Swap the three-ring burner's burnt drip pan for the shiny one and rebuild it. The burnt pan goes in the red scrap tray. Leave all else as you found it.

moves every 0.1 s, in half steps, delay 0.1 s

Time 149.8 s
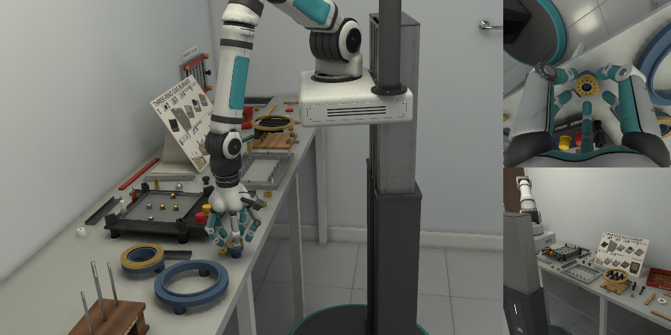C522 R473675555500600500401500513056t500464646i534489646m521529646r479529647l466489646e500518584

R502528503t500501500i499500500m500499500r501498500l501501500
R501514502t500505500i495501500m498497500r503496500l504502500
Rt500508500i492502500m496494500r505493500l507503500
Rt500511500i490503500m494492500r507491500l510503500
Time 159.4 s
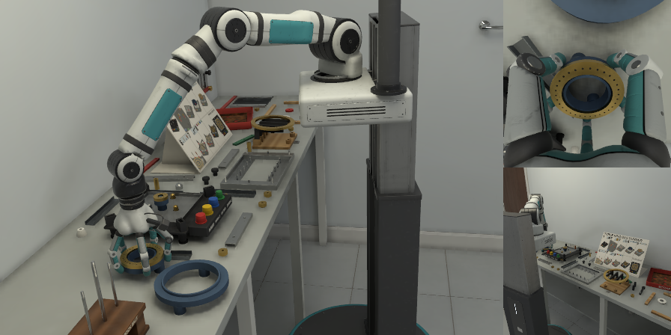C522 R415679547500600500400500497104t500437647i557481647m535547647r465547647l444481647e479548589

Rt500538489i446518477m467455477r533456476l554519476
R503494501l554518476
R503480501l553517476
R501462502r532455476
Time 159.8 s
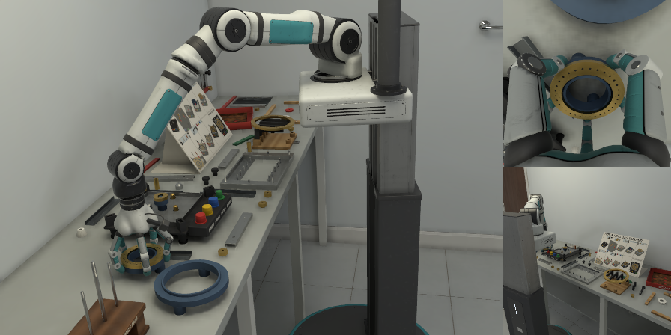C522 R416679547500600500400500497099t500441647i555482646m534546646r467546646l445483646e479548589

R501440502
R503422508
R503416524
R502424546
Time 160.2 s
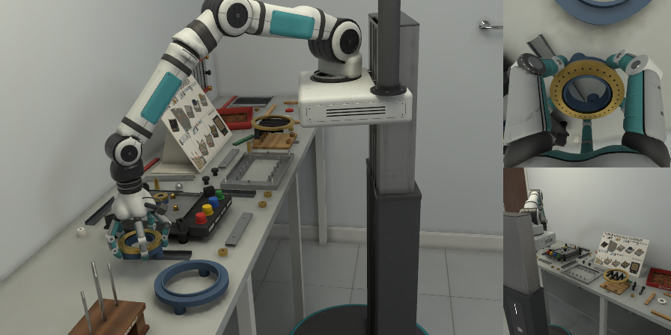C522 R416665549500600500400500497099t500441646i555482646m534546646r467546646l445483646e482536592

R505446577
R505464603
R508474620
R508476627
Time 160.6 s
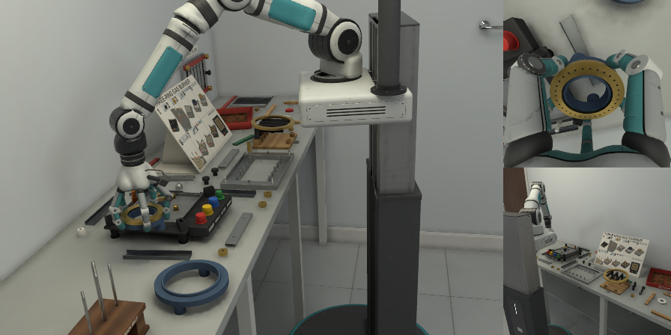C522 R416657569500600500400500497099t500441646i555482646m534546646r467546646l445483646e483523603

R510478630i448518477m467456477l554516476
R509478629
R508478622
R507482613
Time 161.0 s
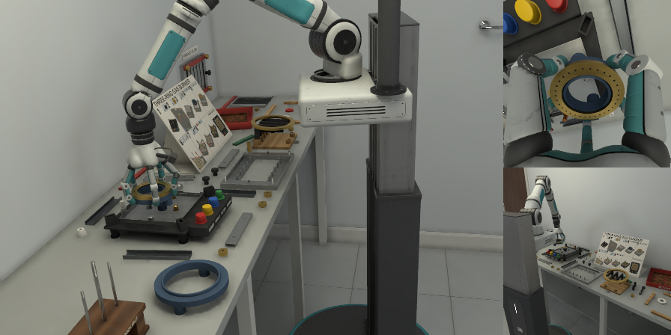C522 R418653597500600499400500497099t500441646i555482646m534546646r466546646l445482646e484514617

R505494588
R505510561
R503530531
R503544512
